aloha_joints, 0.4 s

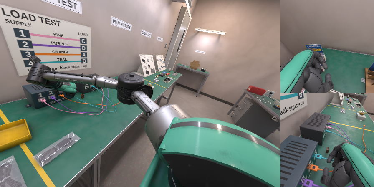R joints 105 35 -95 69 47 -91 139, 722 -315 77, 47 -3 -88, -7 -100 0, 5, tips 18 32 107, 18 61 108, 6 43 74, -10 41 65, -22 39 60. L joints 101 69 -45 107 70 -98 76, 547 329 322, 26 -33 -91, -78 -63 1, 4, tips 17 -33 107, 18 -61 107, 6 -43 74, -10 -40 66, -22 -39 59. Torso joints 155. Base. Head -59 21. Camera 159 -80 422, 38 -81 -46, -83 -51 21
[1.768, 1.201, -0.792, 1.870, 1.229, -1.717, 1.321, 0.04, 0.017, -0.033, 0.107, 0.018, -0.061, 0.107, 0.006, -0.043, 0.074, -0.010, -0.040, 0.066, -0.022, -0.039, 0.059, 1.830, 0.609, -1.655, 1.210, 0.821, -1.596, 2.422, 0.06, 0.018, 0.032, 0.107, 0.018, 0.061, 0.108, 0.006, 0.043, 0.074, -0.010, 0.041, 0.065, -0.022, 0.039, 0.060, 0.155, 0.000, 0.000, 0.000, -1.036, 0.359]

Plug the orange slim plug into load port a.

[1.769, 1.201, -0.792, 1.869, 1.229, -1.718, 1.321, 0.05, 0.017, -0.032, 0.107, 0.018, -0.061, 0.107, 0.006, -0.043, 0.074, -0.010, -0.040, 0.066, -0.021, -0.040, 0.059, 1.933, 0.854, -1.594, 1.571, 0.868, -1.644, 2.263, 0.05, 0.018, 0.032, 0.107, 0.018, 0.061, 0.108, 0.006, 0.043, 0.074, -0.010, 0.040, 0.066, -0.021, 0.039, 0.059, 0.154, 0.000, 0.000, 0.000, -1.035, 0.359]
